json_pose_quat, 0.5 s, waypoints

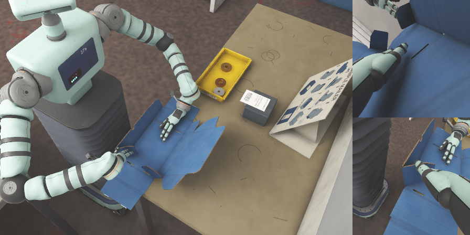R 342 -197 965, -34 -20 -92, 8 97 -24, 25, tips 47 87 62, 22 120 82, 3 130 85. L 408 108 864, -6 -31 -95, -9 95 -30, 25, tips 46 -87 62, 23 -121 81, 4 -130 84. Base. Camera 816 -519 2063, -29 48 -83, 85 52 0
{"right": {"position": [0.342, -0.197, 0.965], "rotation": [0.165, -0.059, -0.978, 0.114], "gripper": 0.025, "thumb": [0.047, 0.087, 0.062], "index": [0.022, 0.120, 0.082], "middle": [0.003, 0.130, 0.085]}, "left": {"position": [0.408, 0.108, 0.864], "rotation": [0.038, 0.041, -0.986, 0.155], "gripper": 0.025, "thumb": [0.046, -0.087, 0.062], "index": [0.023, -0.121, 0.081], "middle": [0.004, -0.130, 0.084]}, "base": [0.000, 0.000, 0.000]}

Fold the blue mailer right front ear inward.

{"right": {"position": [0.327, -0.165, 0.974], "rotation": [0.173, -0.027, -0.963, 0.207], "gripper": 0.024, "index": [0.023, 0.120, 0.081], "middle": [0.004, 0.129, 0.085]}, "left": {"position": [0.406, 0.112, 0.853], "rotation": [0.045, 0.042, -0.990, 0.125], "gripper": 0.011, "index": [0.022, -0.119, 0.083], "middle": [0.003, -0.100, 0.106]}}
